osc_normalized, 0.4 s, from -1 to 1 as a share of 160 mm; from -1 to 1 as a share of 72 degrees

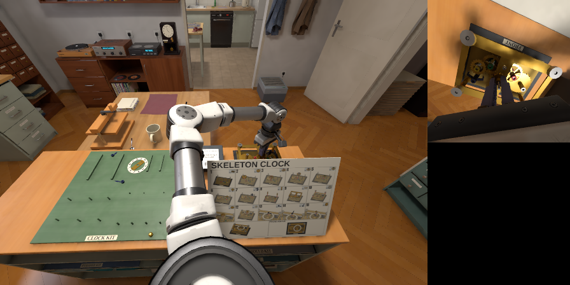R 754 -247 83, -1 0 -100, -56 83 0, 10. Base. Camera 251 -2 662, 70 -2 -71, -3 -100 0

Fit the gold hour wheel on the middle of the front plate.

[0.001, 0.000, -0.017, 0.000, 0.000, 0.000, 0.61, 0.000, 0.000, 0.000]
